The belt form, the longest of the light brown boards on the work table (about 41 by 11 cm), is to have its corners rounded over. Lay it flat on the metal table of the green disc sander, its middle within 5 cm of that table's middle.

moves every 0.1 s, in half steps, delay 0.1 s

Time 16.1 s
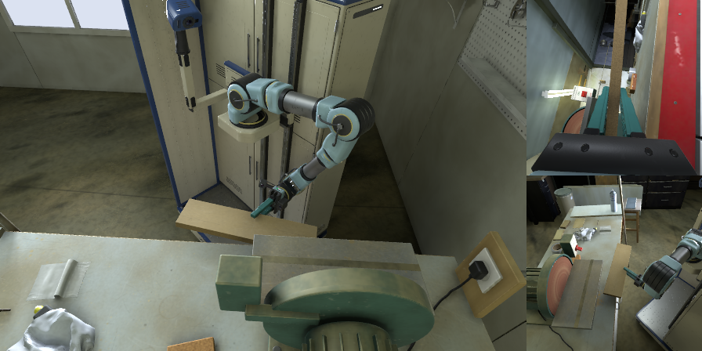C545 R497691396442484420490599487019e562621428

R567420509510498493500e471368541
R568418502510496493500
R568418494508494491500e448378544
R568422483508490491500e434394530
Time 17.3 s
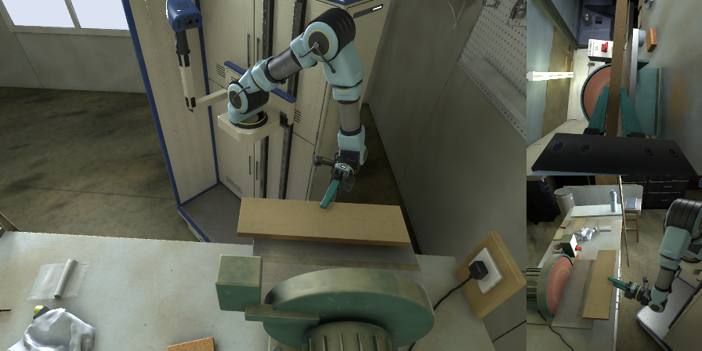C545 R543657374452503412501600502019e541571444

R529500456494498503500
R517500474
hold
hold
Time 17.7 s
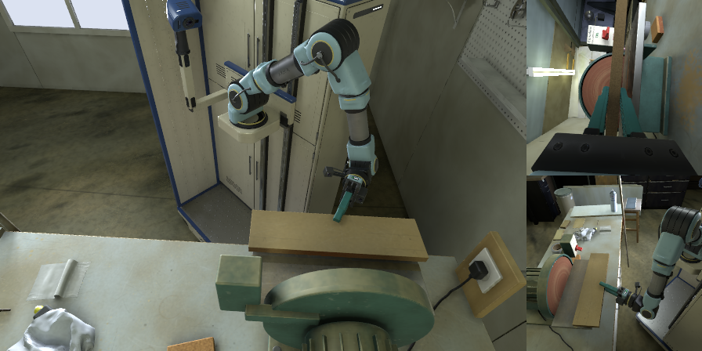C545 R549658366453501412500600501019e543575440

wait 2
R499496501496500501500
R497504500
R499520499497498500500
R500530497
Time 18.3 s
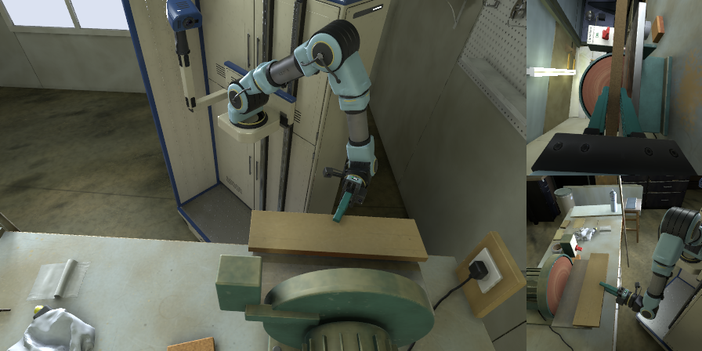C545 R548659366453500412500600500019e544577439

R500532500497498500500
R500526500500498500521
hold
hold
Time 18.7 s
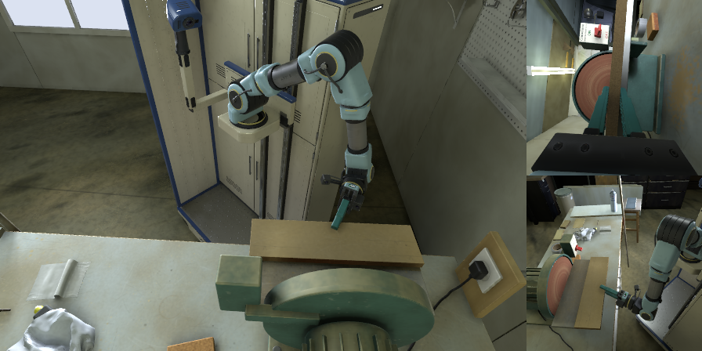C545 R549665366455500411500600500020e546581437

hold
hold
hold
R499498513
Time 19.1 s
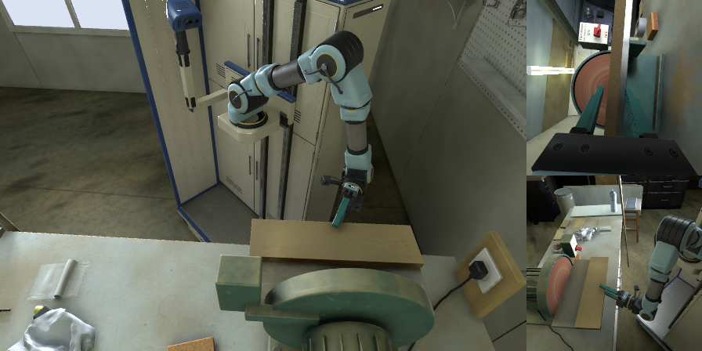C545 R549665366455500411500600500040e547581437

R500496534
R500492545
R497488542503500497500
R493482530510500496500
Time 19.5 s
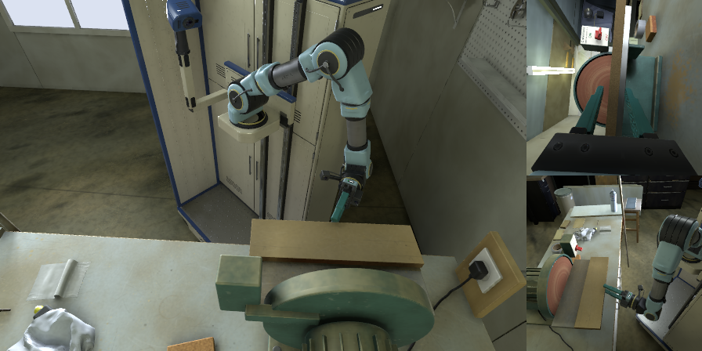C545 R549665372455500411500600500040e547580439

R489472514517500491500
R486470497518502490500
R486474486514502491500
R491482472511500494500
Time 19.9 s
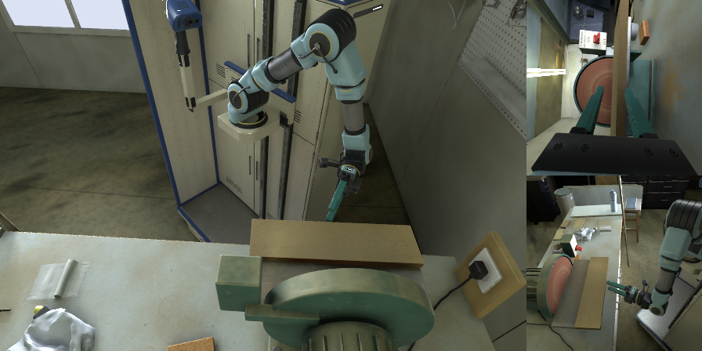C545 R547660375455512412505599511040e540570444

R494490455
R495496442
R495498436
R495498442
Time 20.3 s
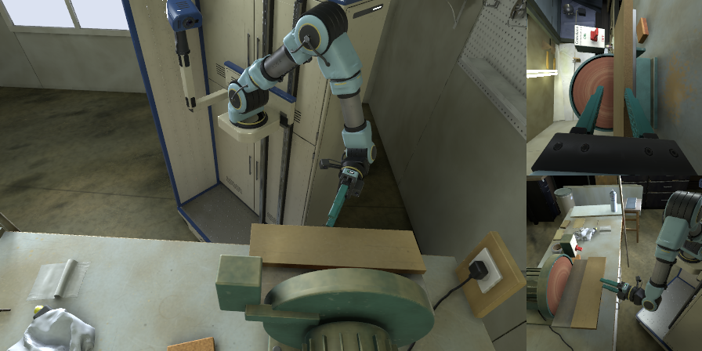C545 R546658367455518412508598516040e535567443

R495500448
R496500462
R498498482
hold
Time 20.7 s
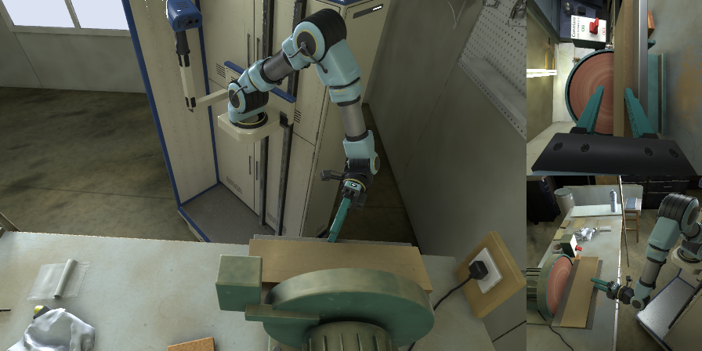C545 R545658356455518412508598516040e534570439

hold
R500486517503500497505
R500472534507500496519
R502458547517500491500
